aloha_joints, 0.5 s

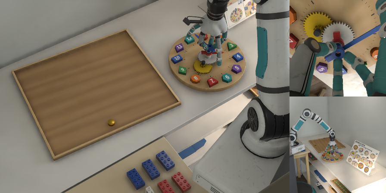R joints 39 29 108 0 43 67, 452 -318 97, -1 1 -100, -28 -96 0, 19, tips 0 -16 146, 89 -29 145, 11 15 146, -10 15 146, -89 -29 145. Torso joints 625. Base. Camera -101 772 1316, 38 -48 -79, -77 -64 2
[0.681, 0.508, 1.893, -0.003, 0.753, 1.174, 0.12, 0.000, -0.016, 0.146, 0.089, -0.029, 0.145, 0.011, 0.015, 0.146, -0.010, 0.015, 0.146, -0.089, -0.029, 0.145, 0.625, 0.000, 0.000, 0.000]

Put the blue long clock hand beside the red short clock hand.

[0.681, 0.532, 1.896, -0.002, 0.726, 1.173, 0.03, 0.000, -0.006, 0.141, 0.090, -0.029, 0.145, 0.005, 0.006, 0.141, -0.004, 0.007, 0.141, -0.089, -0.029, 0.145, 0.625, 0.000, 0.000, 0.000]
